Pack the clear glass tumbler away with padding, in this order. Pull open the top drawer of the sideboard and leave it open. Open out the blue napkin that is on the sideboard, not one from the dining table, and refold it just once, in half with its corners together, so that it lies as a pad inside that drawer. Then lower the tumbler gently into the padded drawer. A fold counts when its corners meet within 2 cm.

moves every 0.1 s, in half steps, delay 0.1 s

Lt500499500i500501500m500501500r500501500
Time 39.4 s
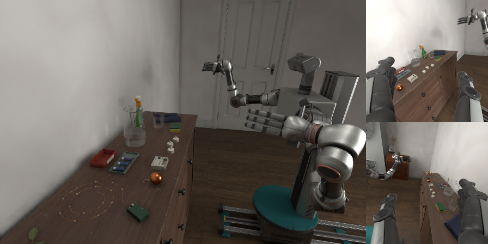C522 R554539618472507404406476525126t500425645i523574647m500574647r477574647e616608664 L571557413438507578576531558126t500576645i523426647m500426647r477426647e636625397

L500498500t500494500i500506500m500506500r500506500
L500496500t500488500i500512500m500512500r500512500
L500496500t500488500i500512500m500512500r500512500
Lt500490500i500511500m500511500r500511500
Lt500493500i500511500m500511500r500511500
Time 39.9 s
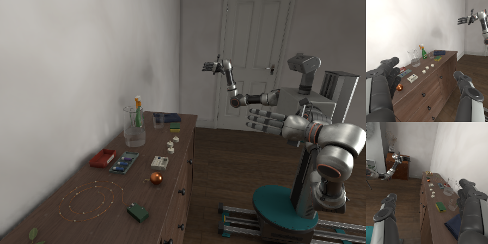C522 R554539618472507404406476525126t500425645i523574647m500574647r477574647e616608664 L571556413438507578576531558111t500566645i523437647m500437647r477437647e636625397

Lt500495500i500511500m500511500r500511500
Lt500494500i500511500m500511500r500511500
Lt500493500i500511500m500511500r500511500
R500496500 L500496500t500492499i500511500m500511500r500511500
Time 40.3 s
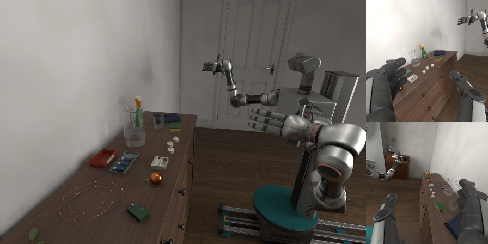C522 R554539618472507404406476525126t500425645i523574647m500574647r477574647e616608664 L571556413438507578576531558089t500558646i523451647m500451647r477451647e636625397

R500486500e500486500 L500486500t500491499i500512500m500512500r500512500e500486500
R500474500e500474500 L500474500t500490500i500512500m500512500r500512500e500474500
R500464500e500464500 L500464500t500490500i500505500m500505500r500505500e500464500
R500456500e498458500 L500456500t500490500i500505500m500505500r500505500e500456498
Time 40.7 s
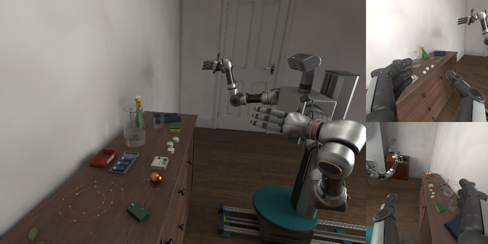C522 R554535618472507404406476525126t500425645i523574647m500574647r477574647e615603664 L571552413438507578576531558066t500548645i523465647m500465647r477465647e635620396

R500450500e498452500 L500448500t500490500i500504500m500504500r500504500e499450496
R500454500e500456500 L500454500t500489500e500454498
R500458500e500460500 L500460500t500496499i500504499m500504499r500504499e500460500
R500460500e500460500 L500460500t500487497i500508498m500508498r500508498e500462500
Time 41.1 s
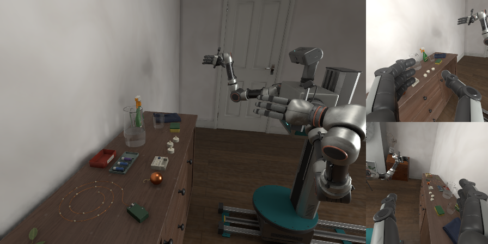C522 R554525618472507404406476525126t500425645i523574647m500574647r477574647e615593664 L571542413438507578576531558051t500537645i523469647m500469647r477469647e635610396

R500462500e500462500 L500462500t500479494i500512497m500512497r500512497e500462500
R502462500e500462500 L500462500t500498500i500498500m500498500r500498500e500462500
R500462500e500462500 L500462500e500462502
R500460500e500460500 L500460500e500460502
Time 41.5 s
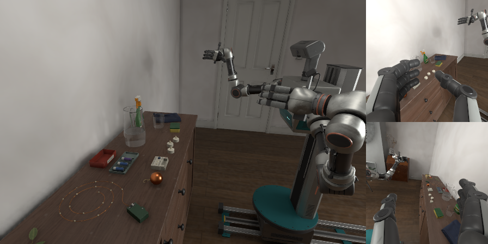C522 R554517618472507404406476525126t500425645i523574647m500574647r477574647e615586664 L571534413438507578576531558030t500524642i523477645m500477645r477477645e635603396

R500458500e500458500 L500458500e500458500
R500458500e500458500 L500458500t500502501e500458500
R500458500e500458500 L500458500e500458500
R500460500e500460500 L500460500e500460500
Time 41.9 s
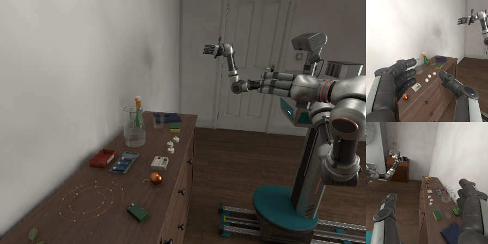C522 R554507618472507404406476525126t500425645i523574647m500574647r477574647e615575664 L571524413438507578576531558045t500533645i523469646m500469646r477469646e635592396

R500462500e500462500 L500462500e500462500
R500462500e500462500 L500462500e500462500
R500464500e502462500 L500464500e500464502
R500470500e504468501 L500470500e501468506
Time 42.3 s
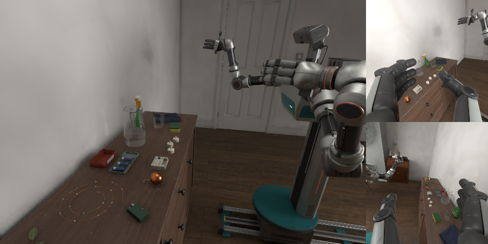C522 R554498618472507404406476525126t500425645i523574647m500574647r477574647e615566664 L571515413438507578576531558046t500533645i523469646m500469646r477469646e635583396

R500482500e504480501 L500482500e501480504
hold
hold
hold
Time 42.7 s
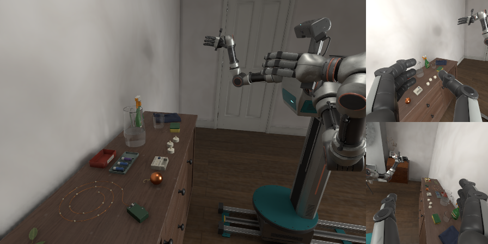C522 R554495618472507404406476526126t500425645i523574647m500574647r477574647e616564664 L571512413438507578576531558046t500533645i523469646m500469646r477469646e635581397

hold
hold
B501500502
B506500511
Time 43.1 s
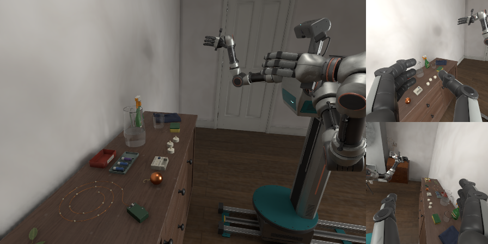C522 R554495618472507404406476525126t500425645i523574647m500574647r477574647e616564664 L571512413438507578576531558046t500533645i523469646m500469646r477469646e635581396

B514500527
B523500543
B530499555
B535497563
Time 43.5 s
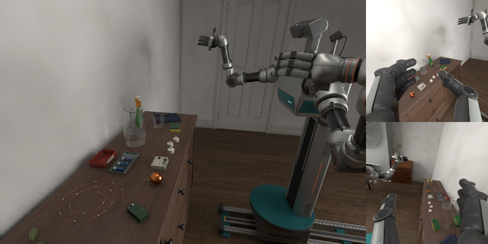C522 R537495603484507402404476514126t500425645i523574647m500574647r477574647e592564656 L578512401429507570568531566046t500533645i523469646m500469646r477469646e644581392

B537496567
B536495566
B532493560
B526492550
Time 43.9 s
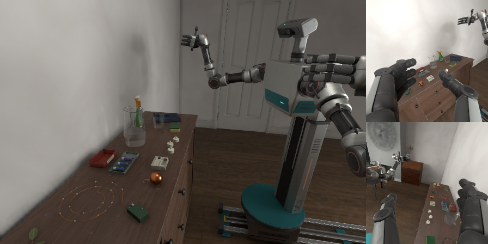C522 R511496575504507400403476495126t500425645i523574647m500574647r477574647e555564639 L591512386416507555554531578046t500533645i523469646m500469646r477469646e658581391

B519494537
B510497521
hold
hold
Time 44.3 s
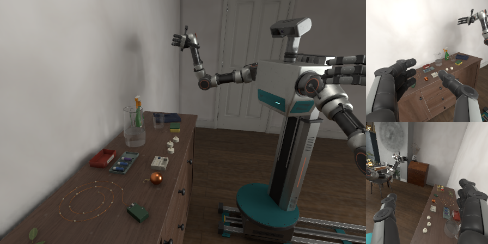C522 R503496565511507401404476487126t500425645i523574647m500574647r477574647e543564631 L597512382413507548548531582046t500533645i523469646m500469646r477469646e663581391

hold
hold
hold
hold
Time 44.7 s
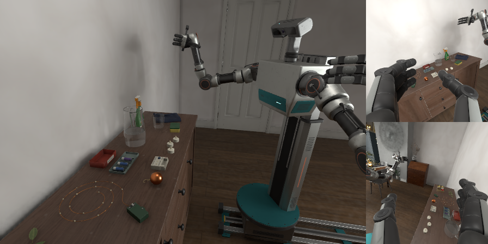C522 R504495566511507401404476488126t500425645i523574647m500574647r477574647e543564631 L597512382413507548548531582046t500533645i523469646m500469646r477469646e663581391

hold
hold
hold
L496500503502500500500
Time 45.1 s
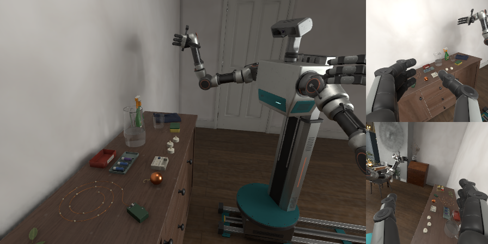C522 R504495565511507401404476488126t500425645i523574647m500574647r477574647e543564631 L597512382413507548548531582046t500533645i523469646m500469646r477469646e663581391

L493498505508502497500
L487494508514504496500
L482490513520504495500
L476490516527506492500
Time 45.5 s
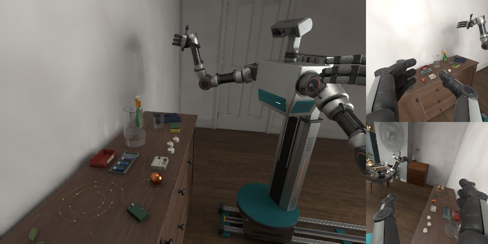C522 R504495565511507401404476488126t500425645i523574647m500574647r477574647e543564631 L595511384414505551551522584046t500533645i523469646m500469646r477469646e663580391

L473488520533508489500e504496497
L469486523538508486500e506494497
L465486525546510483500e502498500
L459486526552512480500e500498500
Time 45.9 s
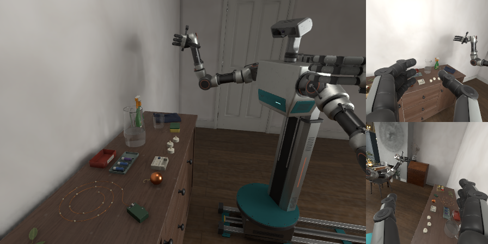C522 R504495565511507401404476488126t500425645i523574647m500574647r477574647e543564631 L588508389418498557557491582046t500533645i523469646m500469646r477469646e663579391

L453488527559514475500e500496498
L449490528564516470500e498498498
L447492526570518466500e498498498
L443496523577518460500e500498500
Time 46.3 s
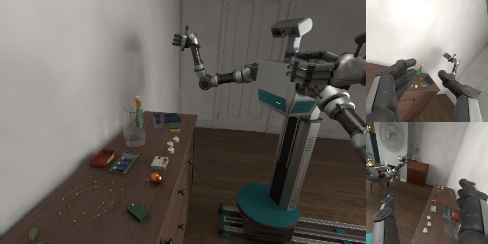C522 R504495565511507401404476488126t500425645i523574647m500574647r477574647e543564631 L577505395424487563558443559046t500533645i523469646m500469646r477469646e663578390

L438502519584520455500
L432510516590520451500
L425520513593520444500e504500499
L422532507598522439500e506496497
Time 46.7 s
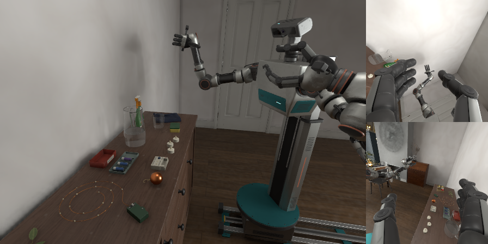C522 R504495565511507401404476488126t500425645i523574647m500574647r477574647e543564631 L562506399426474562532405498046t500533645i523469646m500469646r477469646e663577389

L417548500604522434500e504498499
L412566495609520430500e502498500
L412586491613516427500e506498499
L413610486616512422500e508498499
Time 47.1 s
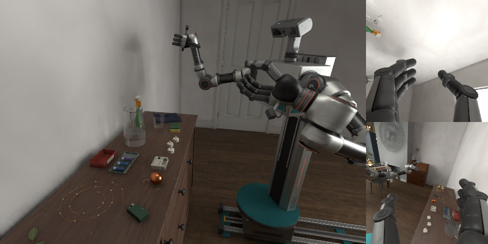C522 R504495565511507401404476488126t500425645i523574647m500574647r477574647e543564631 L543520398419468549480436426046t500533645i523469646m500469646r477469646e663576389

L417636486618508420500
L425660487619502418500
L439690487621494416500
L463736481618480406500
